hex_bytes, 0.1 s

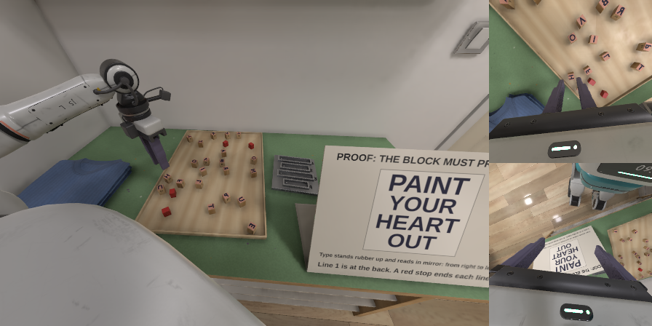R 273 86 62, 0 100 0, -83 0 56, 128. L -273 367 403, 1 100 1, 82 0 -58, 31. Base. Head 34 43. Camera 463, 0 68 74, 100 0 0

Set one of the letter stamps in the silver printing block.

8008008008008008000007F97ED8228087F77D1C14800800800800800
